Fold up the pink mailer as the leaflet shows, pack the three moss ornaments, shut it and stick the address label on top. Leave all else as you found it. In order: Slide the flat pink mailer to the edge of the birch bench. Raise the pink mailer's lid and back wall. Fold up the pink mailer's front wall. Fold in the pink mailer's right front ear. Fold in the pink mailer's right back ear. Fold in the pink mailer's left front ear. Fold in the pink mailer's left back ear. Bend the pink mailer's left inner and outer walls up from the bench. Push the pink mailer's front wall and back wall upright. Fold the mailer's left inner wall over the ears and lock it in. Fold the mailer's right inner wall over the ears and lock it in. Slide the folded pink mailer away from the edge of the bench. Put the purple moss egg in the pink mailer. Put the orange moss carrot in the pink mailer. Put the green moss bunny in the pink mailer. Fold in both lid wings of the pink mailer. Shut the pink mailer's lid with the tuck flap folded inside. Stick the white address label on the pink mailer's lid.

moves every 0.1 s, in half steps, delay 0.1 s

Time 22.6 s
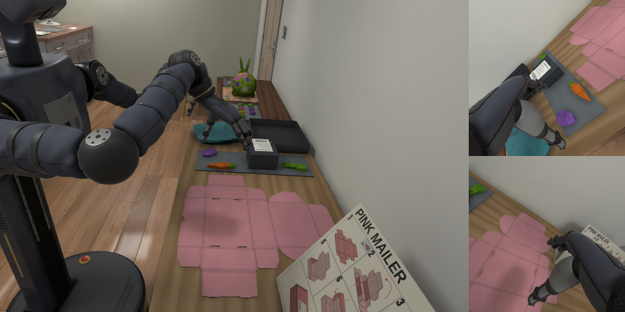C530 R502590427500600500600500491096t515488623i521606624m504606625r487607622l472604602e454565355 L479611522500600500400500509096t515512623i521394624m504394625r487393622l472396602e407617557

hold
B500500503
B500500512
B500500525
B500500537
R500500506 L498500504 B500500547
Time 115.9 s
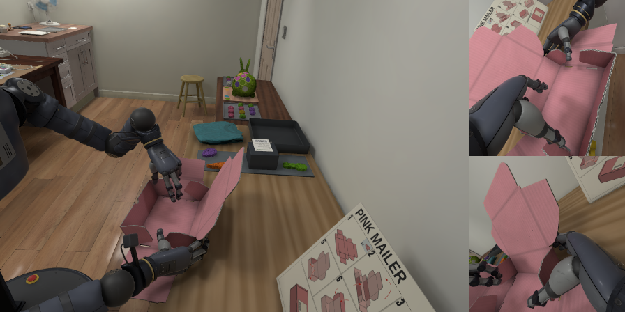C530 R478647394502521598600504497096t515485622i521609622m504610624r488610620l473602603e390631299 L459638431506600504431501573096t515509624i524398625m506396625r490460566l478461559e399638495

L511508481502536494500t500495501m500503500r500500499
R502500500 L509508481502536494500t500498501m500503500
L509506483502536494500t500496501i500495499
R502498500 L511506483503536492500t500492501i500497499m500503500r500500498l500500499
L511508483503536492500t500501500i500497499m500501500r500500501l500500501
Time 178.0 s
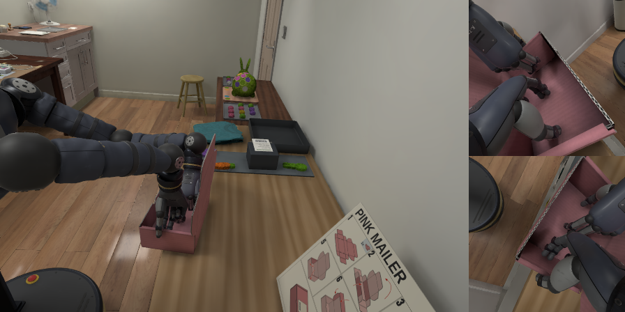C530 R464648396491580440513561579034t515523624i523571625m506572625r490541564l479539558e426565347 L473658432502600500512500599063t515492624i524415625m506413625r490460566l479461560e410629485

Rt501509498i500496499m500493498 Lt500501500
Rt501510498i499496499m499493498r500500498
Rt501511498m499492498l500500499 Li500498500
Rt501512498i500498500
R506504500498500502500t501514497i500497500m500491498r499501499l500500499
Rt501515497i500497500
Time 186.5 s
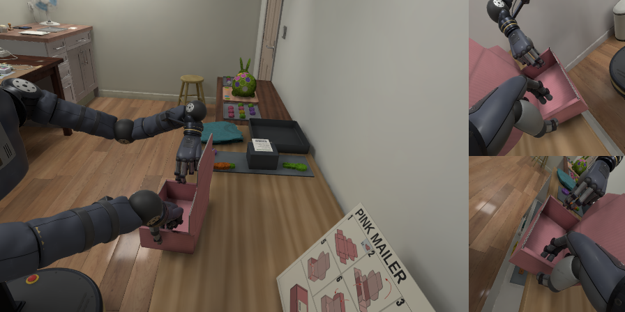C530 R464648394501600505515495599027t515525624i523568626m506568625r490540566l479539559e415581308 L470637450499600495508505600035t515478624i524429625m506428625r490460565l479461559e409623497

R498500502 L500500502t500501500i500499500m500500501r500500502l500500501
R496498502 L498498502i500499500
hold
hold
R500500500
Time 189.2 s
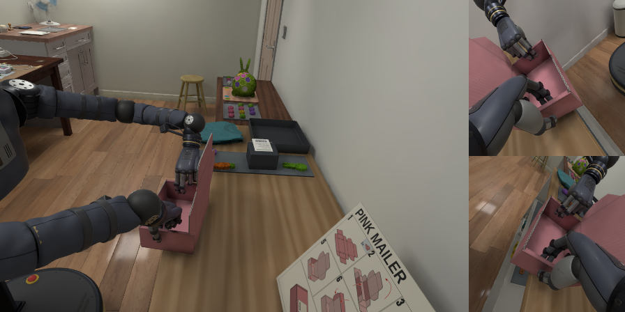C530 R463648394501600505515495599017t515530624i523562625m506563625r490540566l479539559e414580307 L470648450500600495508505600025t515472624i524433625m506433625r489460566l478461560e406609512

Ri500495500m500495500 Lt500496500i500505500m500505500
Rt500504500i500495500m500495500 L500500500i500503501
Rt500504500i500494500m500495500 Lt500497500i500504500m500505500
Rt500502499i500498499m500499499 Lt500497500i500505500m500505500
Rt501507498i499497498m500497498r500500499l500501499 Lt500496500i500506500m500505500
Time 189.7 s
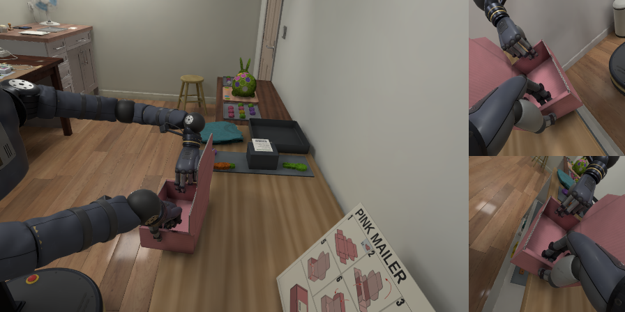C530 R463647394501600505515495599008t515534625i524556626m506556626r490540566l479539559e415580307 L470648450500600495508505600016t515469624i524438626m506439625r490460566l479461560e406609512

Rt501513495i498495497m500495496r500500497l500500497 Li500505500m500505500
Rt501514495i498494497l501500497 Lt499496500i500506500m500501500
Ri499493497m499494497r500500497l501500497 L500500500t499501500i500506500m500499500
Ri499493498r500500497l501501498 Lt500499499i500501499m500502499
Rl500500498 Lt501493498i499503498m500505498r500500499l500500499
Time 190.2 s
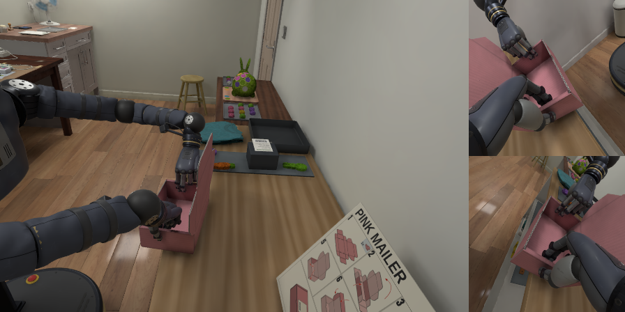C530 R463648394501600505515495599005t515536624i523555625m507556625r490540563l479539556e415580307 L470648450500600495508505600008t515466625i524444626m507443626r490460566l479461560e406609512

Rr500500497l500500498 Lt501486496i498505497m499507497r500500497l501500497
Lt502484495i498507497m499507497
Rt502513496r500501497l500501498 Lt501486495r500500497
Lr500500497l501500497
hold
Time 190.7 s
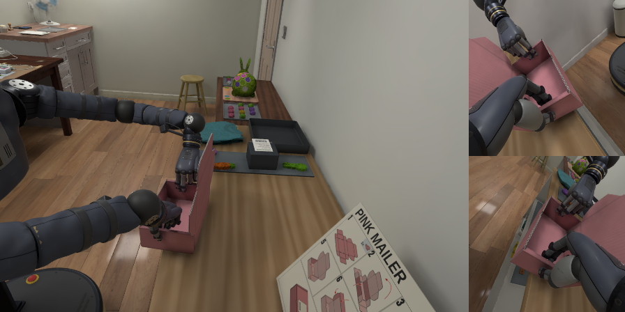C530 R463648394501600505515495599005t515535624i523555625m506556625r490540559l479540553e415580307 L470648450500600495508505600005t515464624i523445625m506444625r491460563l479461557e406609512

R504500498500498500500r500501498l500501499 L502500500t502487496r499500497
R522500499500494500500 L516500499498496500500r499500497l500500498
R544500499500492500500 L534498500498490500500
R554500500500492500500r499501499l500501499 L540498501500488500500
R554500500500490500500 L540500501502490500500r500499498l500499498
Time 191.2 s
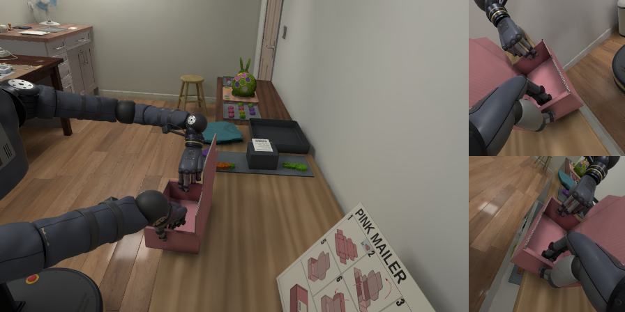C530 R468648394501600505512495599005t515535624i524555625m506556625r490542557l478541552e416583310 L473648450500600494504506600005t515464624i523445625m506444625r490460559l479461553e408609510

R552498499500490500500 L540500501500490500500
R552498499500490500500 L538498501500488498500t501490497i499505498m500505498l500499499
R552500499500490500500 L530500500500490498500t500497499i500502499m500502499r500500501l500501501
R550500499500492498500t501510497i499494498m500496498 L522500499500494500500t500501500i500499500m500499500r500501501l500501501
R530500500t500503499i500498499m500499499 L512500501t500502500i500498500m500498500
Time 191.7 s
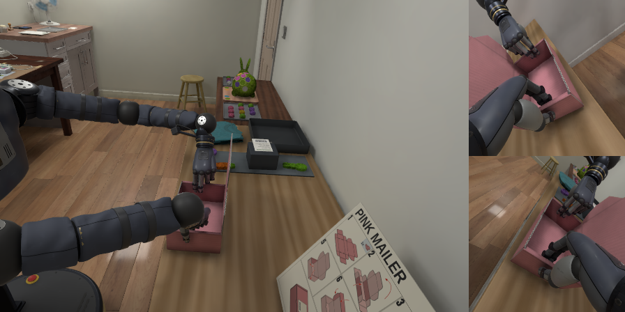C530 R483647394500600506502494600005t515535624i524555626m506556625r490542556l478542551e423588322 L484648450500600495494505600006t515465624i524445625m506444625r490459557l478460552e412607503

R510500501498498500500t500499500i500501500m500501500 Lt500503500i500497500m500497500
Rt500498500i500503500m500502500 Lt500504500i500496500m500496500
Rt500497500i500504500m500503500 Lt500510500i500488500m500489500r500500503l500500503
Rt500496500i500504500m500504500 Lt500507500r500500504l501500503
Rt500490500i500512500m500511500r500500503l501498504 Lr500501504
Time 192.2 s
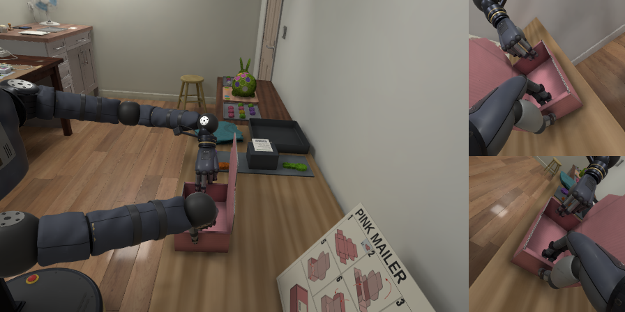C530 R487648394500600505500495600010t515533624i524558626m506558625r490542556l478542551e424589327 L485648450500600495493505600017t515470624i524439625m506438625r490460559l478461553e413607502

Rt500493500r500499504l500499503 Lt500502500r500499504l500499503
Rr500498507l501498506 Lr500499504l500500503
Rr500499504l500499503 Ll500500503
Rr500500504l500500503
Rr500500502l500500502 Ll500500501
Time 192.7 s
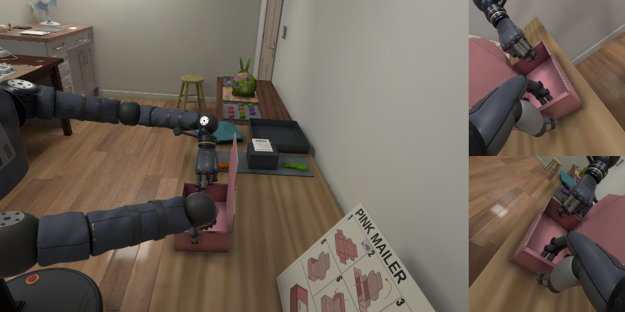C530 R487648394500600505500495600029t515525624i524569626m506569625r490541562l478540556e424589327 L485648450500600495493505600030t515476624i524431625m506431625r490460565l478461558e413607502

R498498500r500500502
Rr500500502
R500494500t500497501i500502500m500503501r500500502l501500501 L500494500t501503500i500497500m500497500
R498462500504500500500 L500464500498498500500
R492428497506502498500i500502500m500503500r500499501 L502432504498496500500t500504500i500496500m500495500e501466512
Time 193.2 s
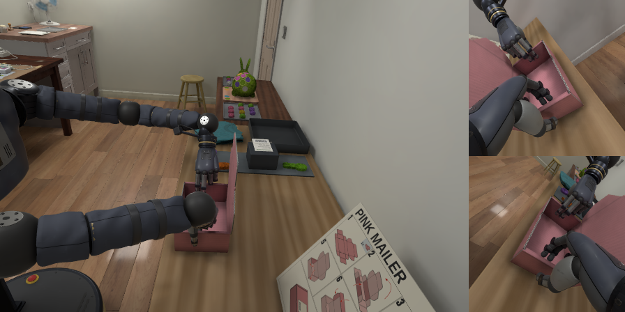C530 R487646394500600505500495600032t515523624i524570626m506570625r490541566l478540559e424589327 L485647450500600495493505600033t515477624i524429625m506430625r490460566l478461559e413607502

R460426491506506498500t500499500l500499501 L505428520502488500500t500511500i500489500m500489500
R425442487510510499500 L509440539506476500500t500504500i500496500m500496500
R409456482512512499500 L514458557508470501500t500510500i500490500m500490500
R405462482512512499500e436468410 L511472571506468502500t500503500i500498500m500498500
R405464484512512499500e433470419 L506486585504468502500t500511500i500490500m500489500
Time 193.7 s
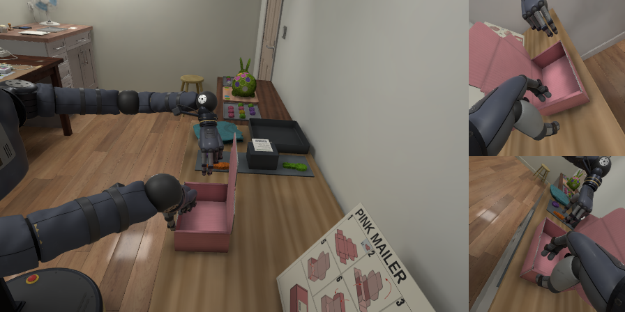C530 R471630391503599514508486599036t515522625i524572626m506572625r490540566l478539560e416580309 L488631460501600498474502597053t515487624i524419625m506419625r490460566l478461559e412598508

R403462485512514499500m500499500e429480425 L502494594504470500500t500512500i500488500m500488500
R403462485512514499500 L500500596502474500500t500511500
R403464483512512501500 L498502594500476500500
R405466482512512501500 L500504594500474500500e467496538
R405464484512512499500t500501500i500499500 L500504594500474500500e468490536
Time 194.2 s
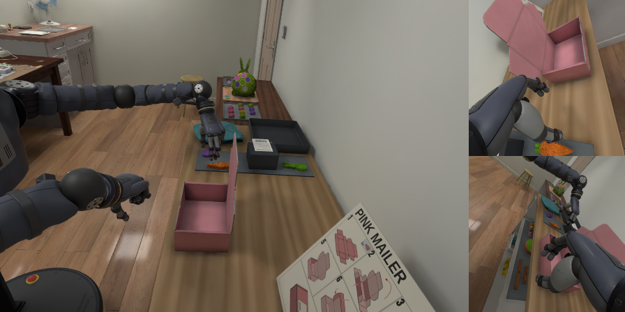C530 R444619386507597524520475595035t515522625i524572626m506571625r490540566l478539560e396574288 L488630486500600500449500586079t515500624i524407625m506406625r490460566l478461559e403597520

R403462483512512499500 L498504594500476498500
R409466486512510499500 L498504594500476500500
R444480492508506501500 L498502594502476500500
L498504594502476500500
L502506596500476500500
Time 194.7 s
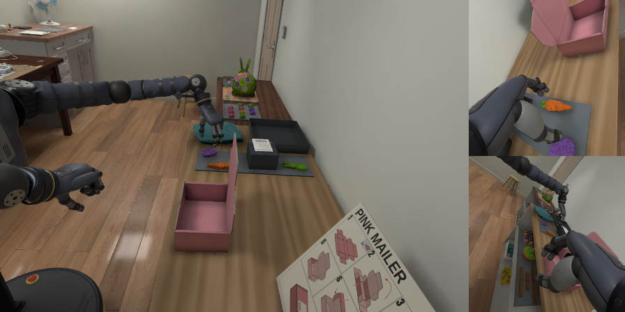C530 R424611383511594533529465589034t515522625i524571626m506571625r490540566l478539560e375576277 L487631512500600500430500572079t515500624i524406625m506406625r490460566l478461559e396596527

L502512590500478500500
L497536568500484500500
L497558542502490500500
R500500498 L501542520502494500500
L502514504
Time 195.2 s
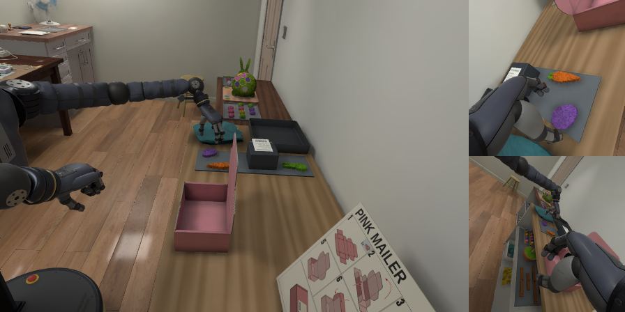C530 R424611383510594533528466590034t515522625i524571626m506571625r490540566l478539560e375576277 L486640531500600500420500560079t515500624i524406625m506406625r490460566l478461559e393598529

hold
hold
hold
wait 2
R500500498
hold
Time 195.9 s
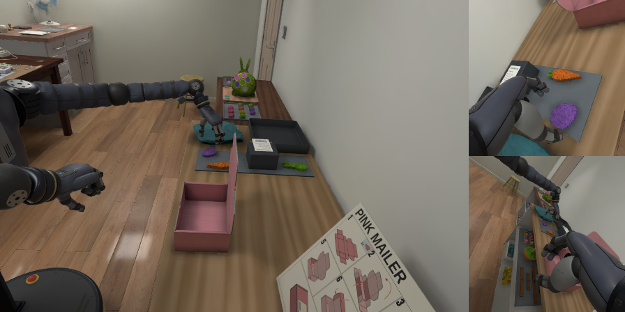C530 R424611383510594533528466590034t515522625i524571626m506571625r490540566l478539560e375576277 L487641531500600500420500559079t515500624i524406625m506406625r490460566l478461559e393599529

hold
hold
L500530500500506500500
L500558500500510500500
L500560500500508500500
L500546500e500514494
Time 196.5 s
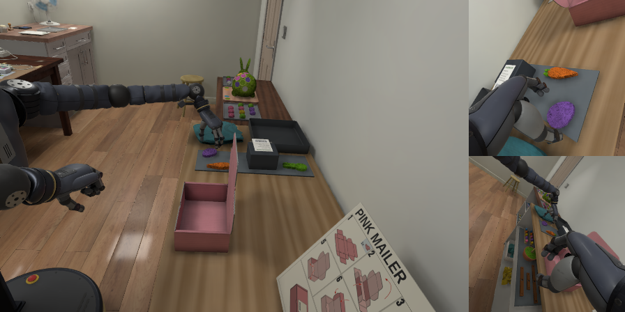C530 R424611383510594533528466590034t515522625i524571626m506571625r490540566l478539560e375577276 L487647531500600500422500562079t515500624i524406625m506406625r490460566l478461559e394601528

L498540500e500508498
L498536500e500512496
L500522500
hold
hold
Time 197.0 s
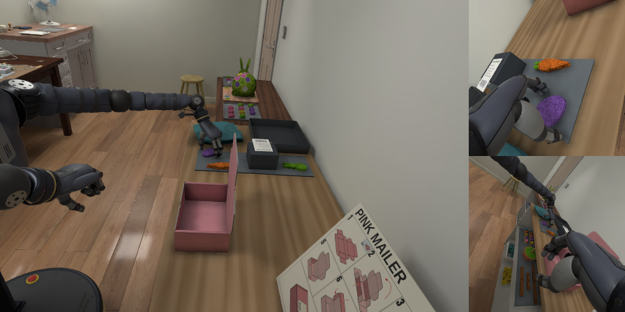C530 R424611383510594533528466590034t515522625i524571626m506571625r490540566l478539560e375577276 L487657531500600500423500564079t515500624i524406625m507406625r490460566l478461559e395604526

Lt500495500i500504500m500504500
Li500505500m500505500
Lt500495500i500505500
Lt500495500i500505500m500505500
Lt500495500i500505500m500505500
Lt500495500i500505500m500505500
Lt500495500i500505500m500505500
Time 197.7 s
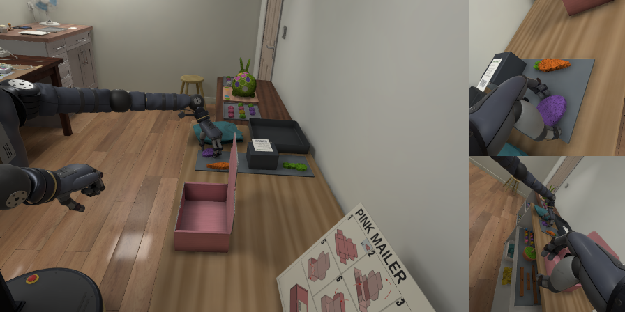C530 R424611383510594533528466590034t515522625i524571626m506571625r490540566l478539560e375577276 L487657531500600500423500564063t515492624i524415625m507414625r490460566l478461559e395604526

Lt500495500i500505500m500505500
Lt500496500i500505500m500505500
Lt500496500i500505500m500505500
Lt500496500i500505500m500505500
Lt500501500i500505500m500505500
L500502500t500497500i500501500m500501500
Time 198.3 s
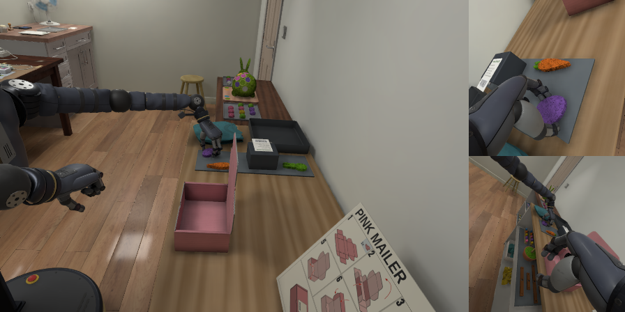C530 R424611383510594533528466590034t515522625i524571626m506571625r490540566l478539560e375577276 L487657531500600500423500564051t515487624i524423625m506421626r490460566l478461559e395604526

Lt501491499i500502500m500503499r500500498l501500499
Lt501484498i499503499m500504498r500500497l501500497
Lt501486498i499505499
Lt501486499i499507499m500507499r500500497
L500500500i499508499r500500497l501499498
Ll501499498
Lt500488498r500500497l500499498
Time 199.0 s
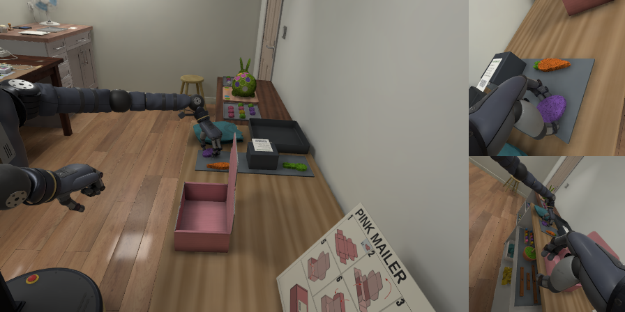C530 R424611383510594533528466590034t515522625i524571626m506571625r490540566l478539560e375577276 L487657531500600500423500564046t515484624i523423625m507422625r490460562l479460556e395605526

hold
Lr500499497l500500498
hold
Ll500499498
Lr499499498
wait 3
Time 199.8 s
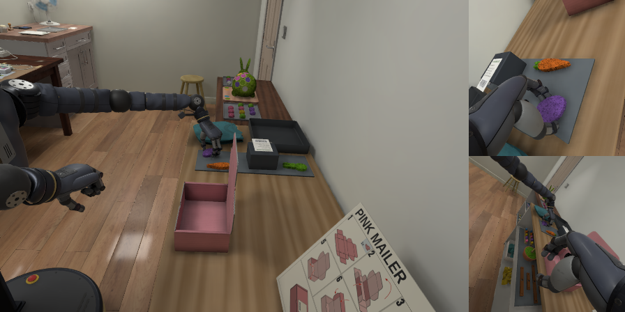C530 R424611383510594533528466590034t515522625i524571626m506571625r490540566l478539560e375577276 L487657531500600500423500564045t515483624i523424625m507423625r490458556l478459552e395605526

L500496500
L500474500
L500446500
L500420500
L498404494
L500410472
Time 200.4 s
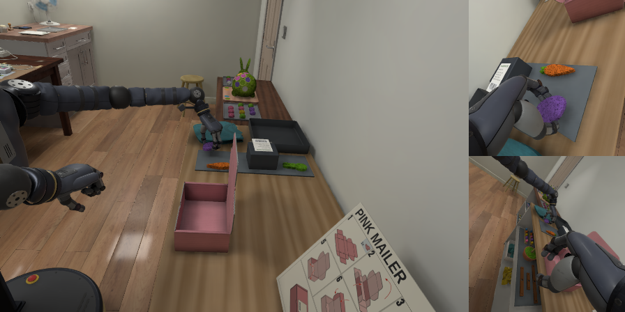C530 R424611383510594533528466590034t515522625i524571626m506571625r490540566l478539560e375577276 L487647531500600500423500564045t515484624i523424625m507423625r490458556l478459552e394600528

L502430446500498500500
L501460422e487488511
L500486404500498500500
L501496398498498500500
L501498396498498500500
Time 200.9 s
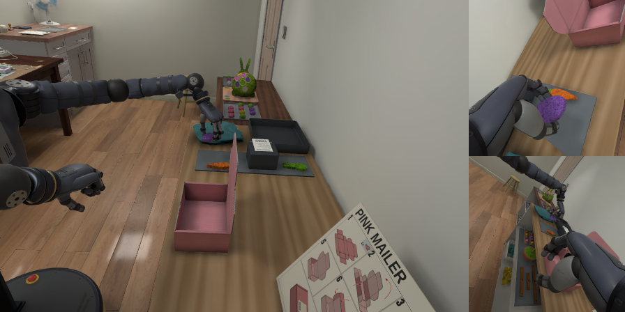C530 R424611383510594533528466590034t515522625i524571626m506571625r490540566l478539560e375577276 L487631515500600501422500562045t515484624i523424625m507423625r490458556l478459552e392596530

L501496396500496500500
L499496398e515500487
L501496398498498500500e523494482
L501496398498498500500
L501496396500498500500
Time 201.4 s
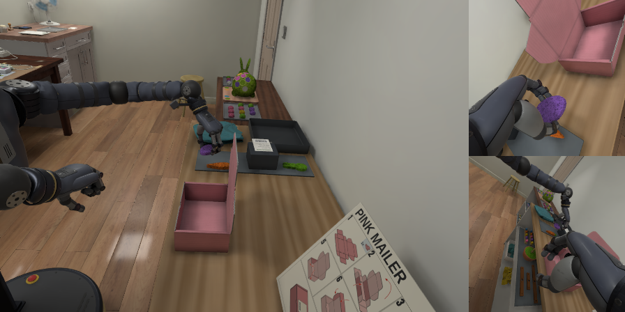C530 R424612383510594533528466590034t515522625i524571626m506571625r490540566l478539560e375577276 L487630486500600500420500560045t515484624i523424625m507423625r490458556l478459552e396596527

L501498398500498500500
L501500398500498500500
L501502398500496500500
L501504398e535498454
L501506398e535496450
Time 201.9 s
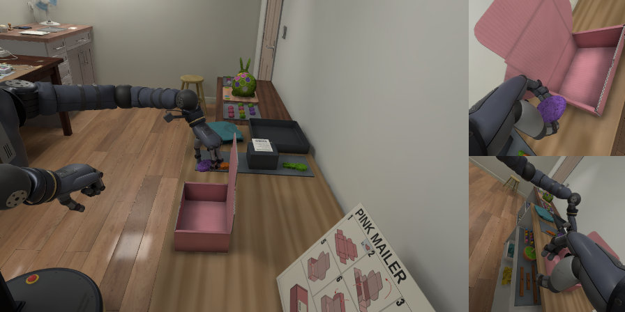C530 R424611383510594533528466590034t515522625i524571626m506571625r490540566l478539560e375577276 L488630457500600500419500558045t515484624i523424625m507423625r490458556l478459552e405597517

L503508398e536498444
L503510398498498500500e536500438
L503510398
L501510398500498498500
L501508398
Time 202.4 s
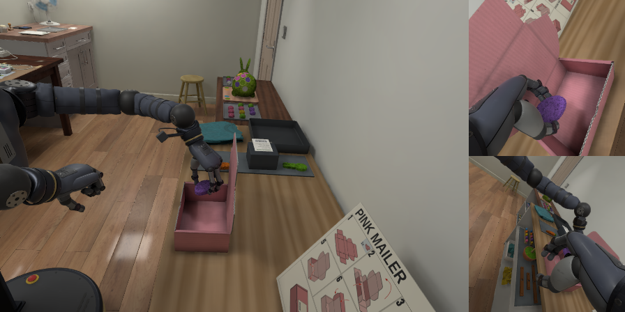C530 R424612383510594533528466590034t515522625i524571626m506571625r490540566l478539560e375577277 L489632429500600500418500557045t515483624i523424625m507423625r490458556l478459552e416596501

L500508406500498500500
L500506444
L501502482
hold
hold
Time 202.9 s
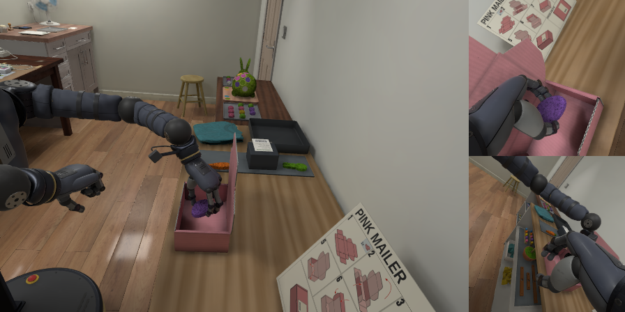C530 R424612383510594533528466590034t515522625i524571626m506571625r490540566l478539560e375577276 L490634409500600500417500556045t515483624i523424625m507423625r490458556l478459552e421597486

hold
hold
L500530502
L500560502e496524504
L500572502t502488498i500506499m499506498r500499499l500500499
